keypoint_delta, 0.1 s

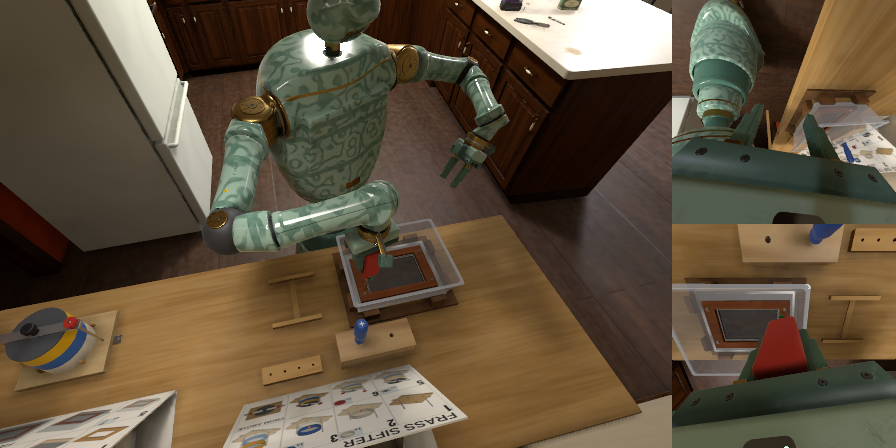R 63 646 397, -1 100 0, -90 -1 -43, 42. L 352 718 748, -45 83 -32, 19 -26 -95, 57. Base. Camera 854, -2 78 62, 100 2 0

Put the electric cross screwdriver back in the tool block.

R501450499490500495509500504 L500500500 B500500500
